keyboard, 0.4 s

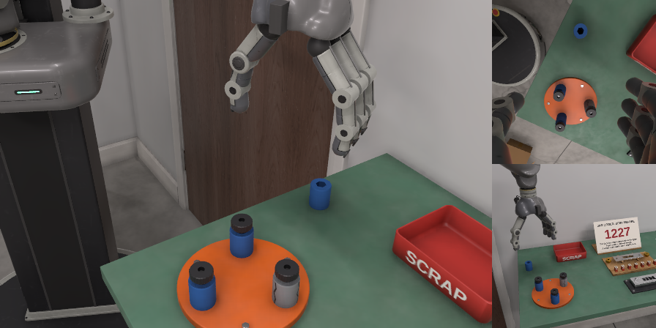R 62 301 567, 0 100 0, 86 1 -50, 133, tips 0 -80 176, 30 76 178, 0 76 178, -30 76 178. Base. Camera 1315, 0 56 83, 100 -1 0

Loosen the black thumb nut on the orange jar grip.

> a3 f20 s35 e44 x29 thumb 0 8 1 index 0 -16 0 middle 0 -16 0 ring 0 -16 0
